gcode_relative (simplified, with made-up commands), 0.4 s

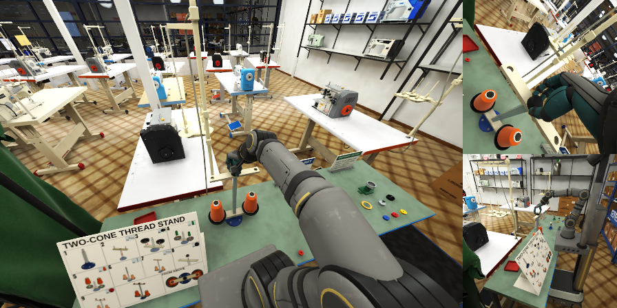R 389 -25 355, -1 1 -100, 98 18 -1, 20, tips 10 21 104, 21 53 105, 3 56 105. Base. Camera 18 128 774, 72 -27 -64, -36 -93 0

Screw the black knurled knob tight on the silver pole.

G91 G1 X0.0 Y1.0 Z-0.2 A0.0 B0.0 C-2.1 S0.0
M100 (thumb) 0.9 0.8 -1.0
M100 (index) -0.6 -0.7 -0.6
